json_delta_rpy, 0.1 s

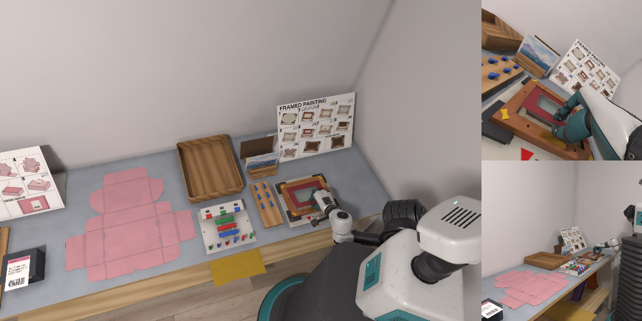R 233 -392 53, 24 -32 -91, 52 -75 40, 12, tips 15 25 126, 22 49 125, 6 55 123, -10 43 56, -22 42 51. Base. Camera 385 362 1292, 15 -55 -82, -94 -34 6

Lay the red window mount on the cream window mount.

{"arm": {"position": {"x": -0.4, "y": 0.9, "z": -1.1}, "rotation": {"roll": 2.2, "pitch": 1.7, "yaw": 0.2}, "grip": 0.33, "index": {"index_x": 0.1, "index_y": 3.3, "index_z": -0.1}, "middle": {"middle_x": 0.0, "middle_y": 1.0, "middle_z": 0.5}, "ring": {"ring_x": 0.0, "ring_y": -0.1, "ring_z": 1.2}, "little": {"little_x": 0.5, "little_y": -0.2, "little_z": 1.3}}}
